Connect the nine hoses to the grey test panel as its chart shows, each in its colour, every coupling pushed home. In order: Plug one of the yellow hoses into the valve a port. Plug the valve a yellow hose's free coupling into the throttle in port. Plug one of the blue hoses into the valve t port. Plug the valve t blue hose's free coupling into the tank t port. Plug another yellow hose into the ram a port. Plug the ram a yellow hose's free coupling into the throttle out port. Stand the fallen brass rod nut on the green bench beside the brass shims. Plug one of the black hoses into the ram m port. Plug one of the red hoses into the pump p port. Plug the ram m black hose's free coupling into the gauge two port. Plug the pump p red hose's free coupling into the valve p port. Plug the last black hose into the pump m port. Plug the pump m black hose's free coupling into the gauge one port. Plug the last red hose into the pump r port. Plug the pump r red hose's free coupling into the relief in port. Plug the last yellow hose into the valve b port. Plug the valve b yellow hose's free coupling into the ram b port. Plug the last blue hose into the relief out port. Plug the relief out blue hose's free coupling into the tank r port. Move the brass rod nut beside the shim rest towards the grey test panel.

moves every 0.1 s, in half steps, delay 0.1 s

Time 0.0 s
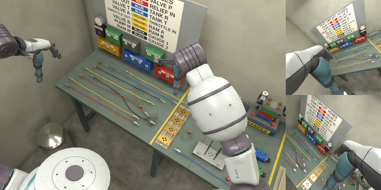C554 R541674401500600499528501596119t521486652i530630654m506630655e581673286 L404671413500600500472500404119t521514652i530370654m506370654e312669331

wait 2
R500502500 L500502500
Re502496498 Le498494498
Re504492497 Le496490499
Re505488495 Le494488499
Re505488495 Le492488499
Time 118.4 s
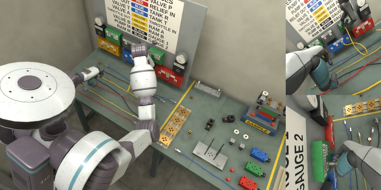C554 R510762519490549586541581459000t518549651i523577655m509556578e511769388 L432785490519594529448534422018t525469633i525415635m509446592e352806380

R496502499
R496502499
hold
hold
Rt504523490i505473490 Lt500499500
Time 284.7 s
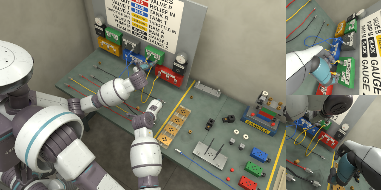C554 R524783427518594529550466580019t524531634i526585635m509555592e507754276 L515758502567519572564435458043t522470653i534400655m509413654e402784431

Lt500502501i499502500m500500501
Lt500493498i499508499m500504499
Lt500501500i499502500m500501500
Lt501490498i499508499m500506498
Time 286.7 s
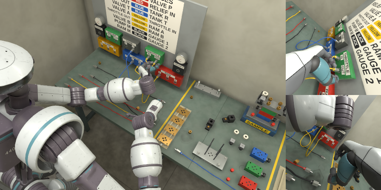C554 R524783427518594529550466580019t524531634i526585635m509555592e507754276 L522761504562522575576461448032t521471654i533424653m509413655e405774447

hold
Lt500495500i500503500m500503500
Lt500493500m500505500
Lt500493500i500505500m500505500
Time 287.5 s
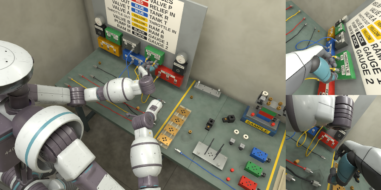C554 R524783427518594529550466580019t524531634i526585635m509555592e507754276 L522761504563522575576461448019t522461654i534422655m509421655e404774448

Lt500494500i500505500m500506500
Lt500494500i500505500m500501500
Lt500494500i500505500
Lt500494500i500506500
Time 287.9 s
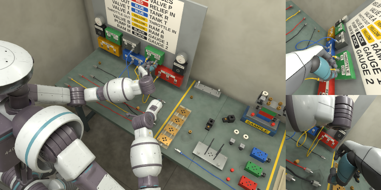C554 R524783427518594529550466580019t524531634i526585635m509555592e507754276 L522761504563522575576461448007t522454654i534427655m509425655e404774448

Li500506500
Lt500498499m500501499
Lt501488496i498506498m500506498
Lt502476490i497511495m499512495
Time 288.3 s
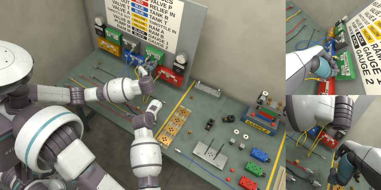C554 R524783427518594529550466580019t524531634i526585635m509555592e507754276 L522761504563522575576461448002t522450654i534431656m509424655e404774448

Lt503472488i497513494m499514494
Lm499514494
Lt502477490m500513494
L502502502t503472487i497513494m499515493
L505502503t503469484i496514493m499517492
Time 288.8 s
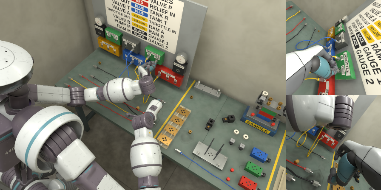C554 R524783427518594529550466580019t524531634i526585635m509555592e507754276 L522761504563522575576461448000t523445652i534434654m509426654e404774448

L505500505
L505500505t503470485
L507502507503500504500
L509504507508500513500e506482523
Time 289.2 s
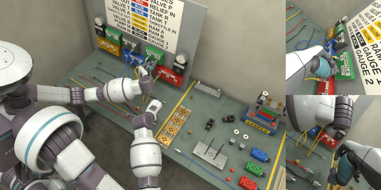C554 R524783427518594529550466580019t524531634i526585635m509555592e507754276 L522761504562522575576461448000t523444652i533433654m508426654e405774447

L511504508513502520500e505468542
L512504510516502524500e506460548
L510504513511502517500e506466538
L510504515497502496500e501494506
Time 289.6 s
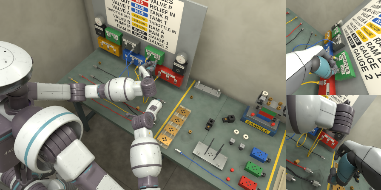C554 R523783427518594529549466580019t524531634i526585635m509555592e507754276 L522761504559523577580475446000t523444652i533433654m508426654e406769454

L511504517487502480500e499524468
L511504518482502475500e501538445
L511504520482502475500e504538437
L512504522482500475500e508530438
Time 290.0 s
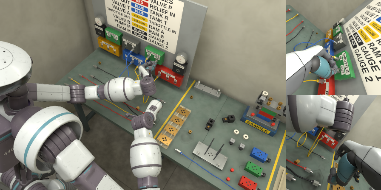C554 R523783427518594529549466580019t524531634i526585635m509555592e507754276 L522761505562523575577464448000t523444652i533433654m508426653e405772449

L514504522489500482500e509516458
L518504521504502501500e507492505
L520506521515502518500e505472544
L522506523518502525500e507460558
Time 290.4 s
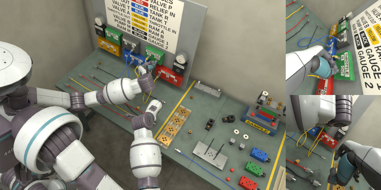C554 R523783427518594529549465580019t524531634i526585635m509555592e507754276 L522760505564522574574454450000t523444652i533433654m508426653e406777441

L520506525515502520500e508462551
L519506527502502500500
L519506529492502487500e505500495
Le507502491
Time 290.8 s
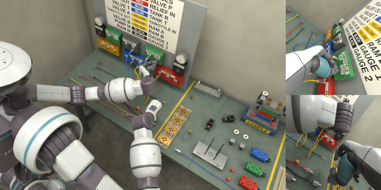C554 R523783427518594529549465580019t524531634i526585635m509555592e507754276 L523760505561523576578466448000t524444652i533433654m508427652e406772449

L519506529
hold
hold
L521506527508502509500e508478525
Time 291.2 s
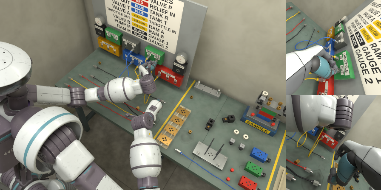C554 R523783427518594529549465580019t524531634i526585635m509555592e507754276 L523760505562523575577462448000t524444652i533433654m508427652e406773447

L523508529515502520500e511462543
L523508529518502521500e510456551
L523508531515502516500e509458545
L521508531502502502500
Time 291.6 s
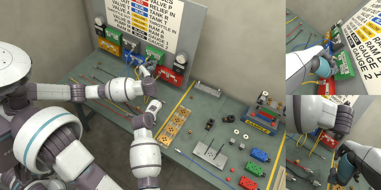C554 R523782427519594529549465580019t524531634i526585635m509555592e507754276 L523760505559524577580475446000t524444652i533432654m508427652e407769453

L520506533490502487500e504506489
L520506535484502476500e504526461
L518506536483502472500e506532446
L520506537484502474500e507526444
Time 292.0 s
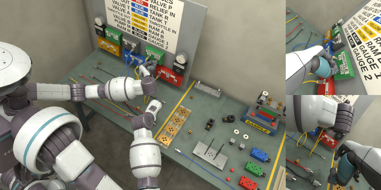C554 R523783426518594529549465580019t524531634i526585635m509555592e507754276 L523760505560524576579470447000t524444652i533433654m508427651e406771450

L520506537486500478500e511516456
L522508537499500496500e511494494
L524508537512500512500e509474533
L524508537512500512500e508472535
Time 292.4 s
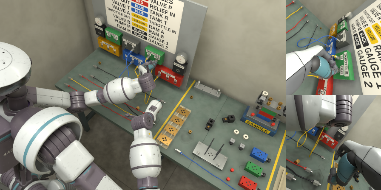C554 R523783426518594529549465580019t524531634i526585635m509555592e507754276 L523760505564523574574454450000t524444652i533433654m508427651e407776441

hold
hold
L517508530e505488517
L512510522e500490522
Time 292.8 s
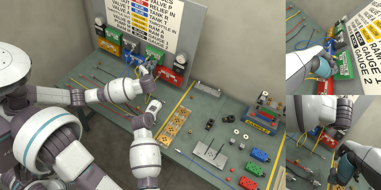C554 R523782426518594529549465580019t524531634i526585635m509555592e507754276 L523760505562523575576461449000t524444652i533433654m508427651e407774444

L509510517e497492519
L504508512e496496511
L504506512
hold
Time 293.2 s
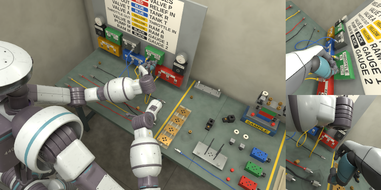C554 R523783427518594529549466580019t524531634i526585635m509555592e507754276 L523760505562523575576461448000t524445652i533433654m508427652e405774447

hold
L502502502
hold
hold
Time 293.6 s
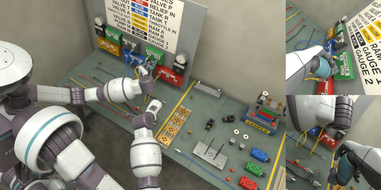C554 R524783427518594529550466580019t524531634i526585635m509555592e507754276 L522761505562522575576461448000t524445652i533433654m508427653e405774447

hold
L500500500
hold
hold
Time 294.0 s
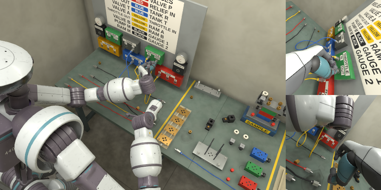C554 R524783427518594529550466580019t524531634i526585635m509555592e507754276 L522761505562522575576461448000t524444652i533433654m508427653e405774447

hold
hold
L500500500
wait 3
L505504507t501473487i498514495m499514494
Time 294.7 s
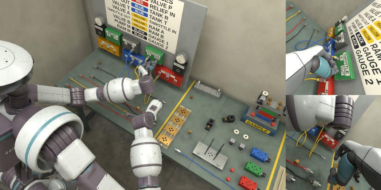C554 R524783427518594529550466580019t524531634i526585635m509555592e507754276 L522760505562522575576461448000t524444652i533433654m508427654e405774447

L510506513t500490494i499503498m500505497
Lt498514500i501488500m501492500
Lt497526502i500483501m501486502
Lt497528502i501482501m501485503
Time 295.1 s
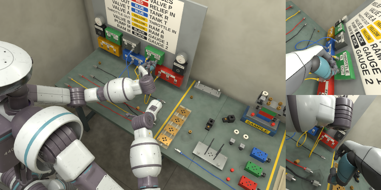C554 R523783427518594529550466580019t524531634i526585635m509555592e507754276 L522761505562522575576461448000t524446651i533431653m508426652e405774447

L504500510t498518501m501484504
Lt500505500m501487504
L498498500i499499500
L486494486e486502512
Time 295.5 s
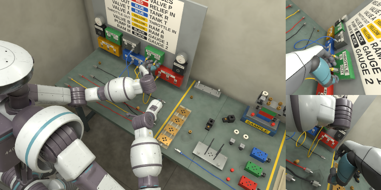C554 R524783427518594529550466580019t524531634i526585635m509555592e507754276 L523761506562523575576461448041t521472653i534413654m509410655e406773447

L472488474m500501500e477504522
L470488475m500502500e477504520
L476490479m500502500e484504515
L488494490m500503499
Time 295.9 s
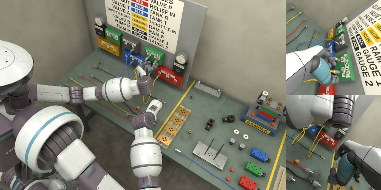C554 R524783427518594529550466580019t524531634i526585635m509555592e507754276 L520759503562522575576461448040t521471653i533413654m509409655e402774450

hold
hold
L500500500m500501500
hold
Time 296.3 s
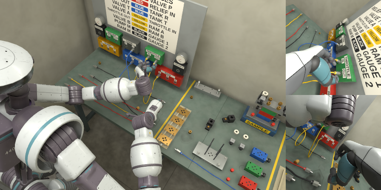C554 R524783427518594529550466580019t524531634i526585635m509555592e507754276 L517758501562522575576461448038t521471653i533413654m509412654e401774451

L502502500498500498500
L508508501495500493500e505514469
L513512506492500491500e509520456
L518514513e513510466
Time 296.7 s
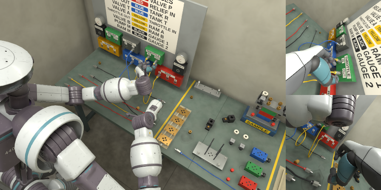C554 R524783427518594529550466580019t524531634i526585635m509555592e507754276 L518759501563522574575458449038t521471653i533413654m509413654e402775448

L517510518e513500482
L510504511500500498500e507498493
hold
hold
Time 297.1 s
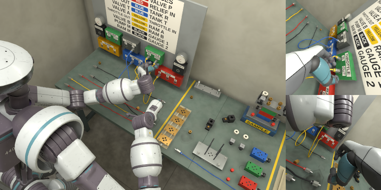C554 R524783427518594529550466580019t524531634i526585635m509555592e507754276 L521761504563523574574455450038t521471653i533413654m509413654e404777443

hold
hold
Lt500499500i500501500m500501500
Lt500495500i500504500m500505500
hold
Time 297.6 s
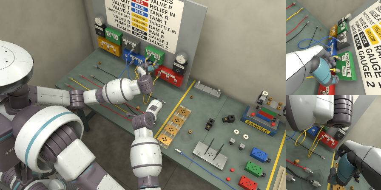C554 R524783427518594529550466580019t524531634i526585635m509555592e507754276 L521761503564522574574455450038t521471653i533413654m509413654e404777444

Lt500496500i500504500m500505500
Lt500496500i500504500m500505500
Lt500496500i500504500m500505500
Lt500496500i500504500m500505500
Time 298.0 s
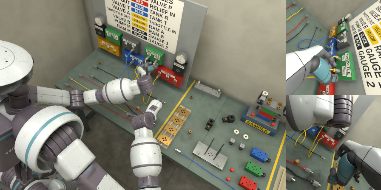C554 R524783427518594529550466580019t524531634i526585635m509555592e507754276 L521761503564522574574455450027t522466653i533419654m509419654e404777444

Lt500496500i500504500m500505500
Lt500496500i500504500m500505500
Lt500496500i500505500m500505500
Lt500496500i500505500m500505500
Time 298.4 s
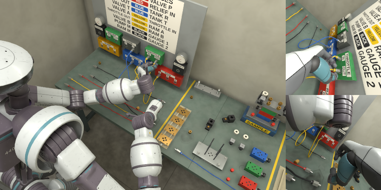C554 R524783427518594529550466580019t524531634i526585635m509555592e507754276 L521761503564522574574455450016t522461653i533424655m509425655e404777444

Lt499496500i500505500m500506500
Lt499496500i500505500m500499500
Lt500496500i500505500
Lt500495500i500505500
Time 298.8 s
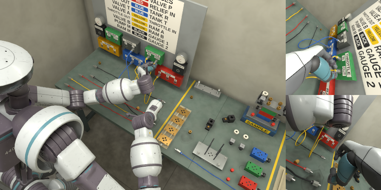C554 R524783427518594529550466580019t524531634i526585635m509555592e507754276 L521761503564522574574455450006t521456653i533430655m509430655e404777444

Lt500495500i500505500m500499500
Lt500495500i500506500
Lt500495500i500506499
Lt500495498i499504498m500504498
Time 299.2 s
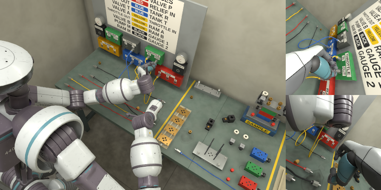C554 R524783427518594529550466580019t524531634i526585635m509555592e507754276 L521761503564522574574455450000t521451653i534435655m509427655e404777444

Lt502482493i497509496m499510496
Lt503477490i497512495m499513495
Lt502483494i498510497m499510497
Lt502488496i498507498m500506498
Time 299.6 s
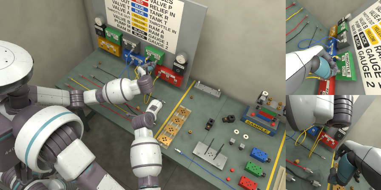C554 R524783427518594529550466580019t524531634i526585635m509555592e507754276 L521761503564522574574455450000t521448653i534437655m509430654e404777444

L502500502t501493498i498504499m500503499
L503500506t501495499i499503499
Lm500502499
L503500508
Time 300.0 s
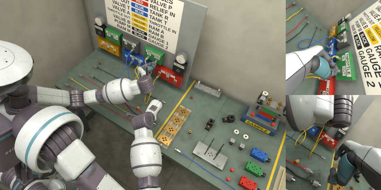C554 R524783427518594529550466580019t524531634i526585635m509555592e507754276 L521761503564522574574455450000t521449653i534438655m509431654e404777444

L508500509505500507500t501494498m500503499e505488515
L508500509513500516500e506476536
L508502509516500522500e506466548
L508504511516500522500t500492498e506462550
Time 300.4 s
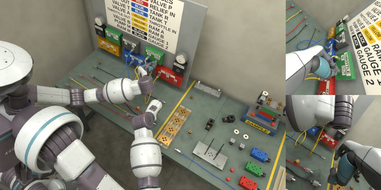C554 R524783427518594529550466580019t524531634i526585635m509555592e507754276 L522761503563523574575459449000t521450654i534438655m509431654e404774447

L508502513506500509500t500491497i498504498m500503499
L506502515492500489500t500490497i498505498m500503499e502508488
L506502515482502477500t501489496m500503499e503530453
L506506515480502475500e504538435
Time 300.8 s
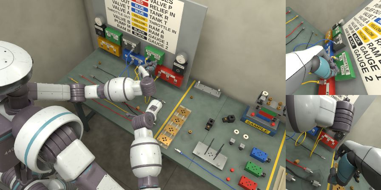C554 R524783427518594529550466580019t524531634i526585635m509555592e507754276 L522761504560523576579470447000t521450654i534439654m509433653e405771451

L509506517482500475500t502487495i499505498m500503499e507532432
L509508517484500476500t502486495e510526438
L511508517494500491500t503484495i498504498m500504499e508506474
L515508516508500511500e505484521
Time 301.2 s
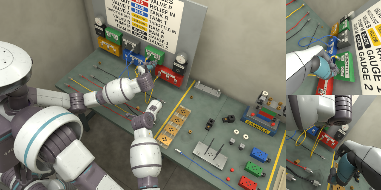C554 R523783427518594529549466580019t524531634i526585635m509555592e507754276 L522760505565521573570447453000t520451653i534442653m509433653e406779437

L517506518516502524500t503482494i498504498e504470552
L517510518517502528500e504466560
L517510520506502513500t503481493i498505498m500506498e503472546
L518508521493502495500e503494506
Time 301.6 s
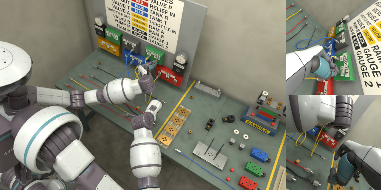C554 R523783427518594529549466580019t524531634i526585635m509555592e507754276 L522760505562522576576460449000t520450653i533442653m509434653e406775444

L516508522490502489500t503479493i498506498e506506485
Lt503478492m499507498e505502491
hold
Lt504477491i497507497m499508497
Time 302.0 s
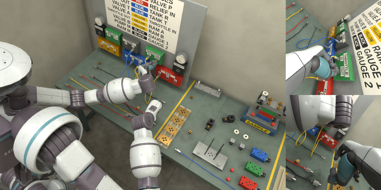C554 R523783426518594529549465580019t524531634i526585635m509555592e507754276 L522760505562521575575456450000t520450653i534442654m509433653e406776443

L509508517498502500500m500503499
Lt504482493
L502500510505500507500t504481493m501503499e499488518
L504502512513500518500t503486495i498502498m501501500e502474538
